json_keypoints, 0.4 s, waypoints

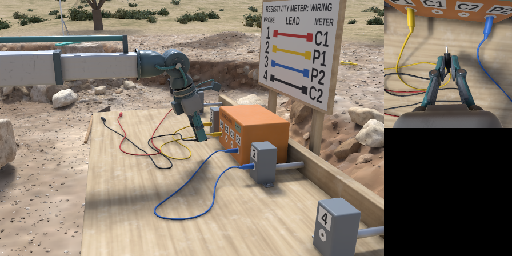R 922 28 70, 33 4 -94, 12 -99 0, 12. Base. Camera 654 -941 411, 23 92 -30, 97 -24 0
{"arm": {"points": [882.1, 22.4, 183.0, 920.3, 43.6, 70.1, 924.1, 12.1, 70.0]}, "base": [0.0, 0.0, 0.000]}

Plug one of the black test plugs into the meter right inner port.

{"arm": {"points": [917.4, 7.1, 167.7, 958.4, 16.8, 54.9, 958.2, -3.2, 54.9]}}
